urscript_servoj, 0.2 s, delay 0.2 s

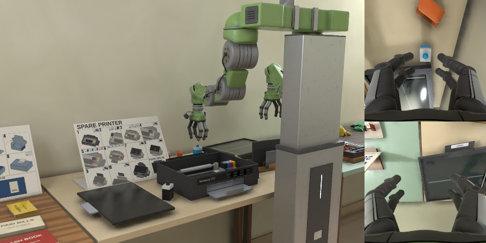R joints 29 -10 83 41 119 149 0, 467 -408 218, 0 0 -100, 0 100 0, 99, tips 19 -58 146, 18 58 146, -18 57 147, -18 -57 146. L joints -20 34 29 32 39 -117 -121, 615 1 118, 0 0 -100, 100 0 0, 48, tips 18 32 147, 18 -32 146, -18 -31 146, -18 32 146. Torso joints 758. Base. Camera -1059 1250 567, 81 -56 -17, -56 -83 0
servoj([0.5009, -0.1713, 1.4424, 0.7084, 2.0785, 2.6031, 0.0073]) # right
rq_move(54) # right
set_thumb([0.019, -0.058, 0.146]) # right
set_index([0.018, 0.058, 0.146]) # right
set_middle([-0.018, 0.057, 0.147]) # right
set_ring([-0.018, -0.057, 0.146]) # right
servoj([-0.3512, 0.5879, 0.5075, 0.5669, 0.6819, -2.0372, -2.1038]) # left
rq_move(157) # left
set_thumb([0.018, 0.032, 0.147]) # left
set_index([0.018, -0.032, 0.146]) # left
set_middle([-0.018, -0.031, 0.146]) # left
set_ring([-0.018, 0.032, 0.146]) # left
set_torso([0.758])
set_base([0.000, 0.000, 0.0000])

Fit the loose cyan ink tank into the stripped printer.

rq_move(55) # right
set_index([0.018, 0.058, 0.147]) # right
set_ring([-0.018, -0.058, 0.146]) # right
servoj([-0.3511, 0.5962, 0.4783, 0.5645, 0.6633, -2.0029, -2.1223]) # left
set_middle([-0.018, -0.032, 0.146]) # left
set_ring([-0.018, 0.031, 0.146]) # left
